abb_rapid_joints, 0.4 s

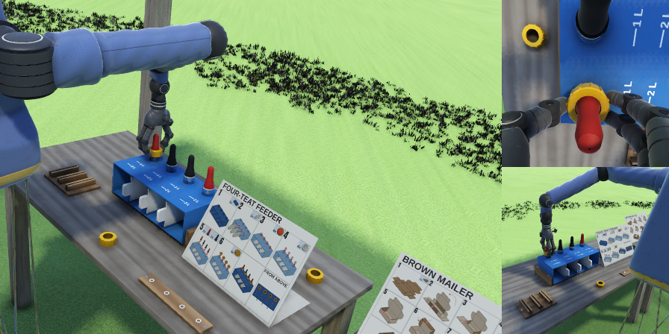R joints 94 13 -117 84 -64 6 -7, 823 9 194, 1 0 -100, -98 21 -1, 47, tips 0 -33 176, 15 38 178, -15 35 178. Torso joints 884. Base. Camera -665 -1280 1093, 79 45 -43, 55 -83 14
MoveAbsJ [94.4,12.9,-117.5,83.6,-64.0,6.4,-6.7], vmax, fine, tool0;
g_MoveTo 47.3;
Set_thumb [0.0,-33.4,176.4];
Set_index [15.2,37.8,177.8];
Set_middle [-15.2,35.1,177.7];
Set_torso [883.6];
Set_base [0.0,0.0,0.0];

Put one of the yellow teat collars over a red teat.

MoveAbsJ [90.0,14.7,-110.1,82.6,-70.1,1.8,35.3], vmax, fine, tool0;
g_MoveTo 32.3;
Set_thumb [0.0,-19.6,172.9];
Set_index [15.2,23.3,174.8];
Set_middle [-15.2,23.0,174.7];
Set_base [-0.1,-0.1,0.0];
